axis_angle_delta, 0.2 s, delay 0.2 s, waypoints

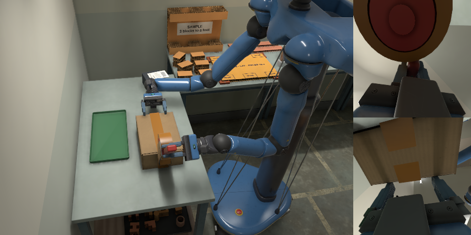R 578 -47 118, -6 100 -3, -100 -6 0, 94. L 548 315 229, 99 12 -1, -10 78 -61, 26. Base. Camera 595 1050 1048, -9 -75 -66, -100 9 3

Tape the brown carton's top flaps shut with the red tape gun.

right position: 0.1 0.1 -1.2; rotation: -1.00 -0.07 -0.01 2.6; gripper: 9.4
left position: 0.3 -0.1 0.7; rotation: 1.00 0.04 0.00 3.2; gripper: 0.0
